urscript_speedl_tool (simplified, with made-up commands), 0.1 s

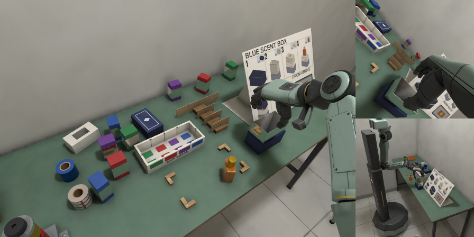R 304 480 523, 14 95 26, -58 -14 81, 80, tips 19 6 149, 27 106 150, 5 105 150, -16 106 145. Base. Camera 631, 1 70 72, 100 -2 0

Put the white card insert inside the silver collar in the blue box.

speedl(in_tool([0.178, 0.131, -0.041, 0.05, 0.14, -0.10]), a=5)
rq_move(78)
set_thumb([0.000, 0.000, 0.000])
set_index([0.000, 0.000, 0.000])
set_middle([0.000, 0.000, 0.000])
set_ring([0.000, 0.000, 0.000])
set_base([0.000, 0.000, 0.00])
